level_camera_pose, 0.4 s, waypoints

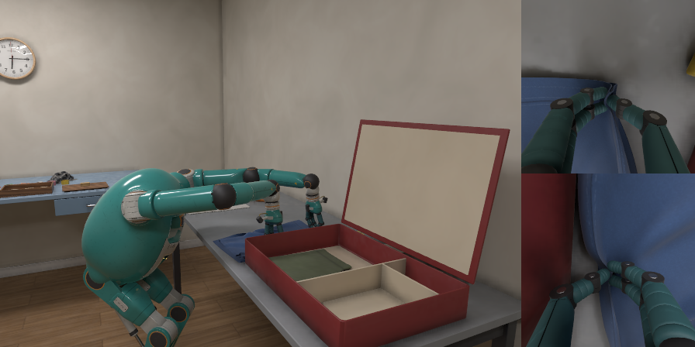R 64 582 1512, 9 99 -12, -63 15 76, 0, tips 0 -6 142, 12 7 145, -12 7 145. L 256 575 1702, 14 97 19, 54 8 -84, 0, tips 0 7 143, 12 -9 145, -12 -7 145. Base. Camera 608, 0 18 98, 100 0 0
R516645628509599488437515576000t500500500i500500500m500500500 L564644676514597519554508416000t500500500i500500500m500500500 B500500500

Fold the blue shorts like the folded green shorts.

R515646629506599491437510577000t500502499i500498499m500498500 Lt500497498i500504498m500502499
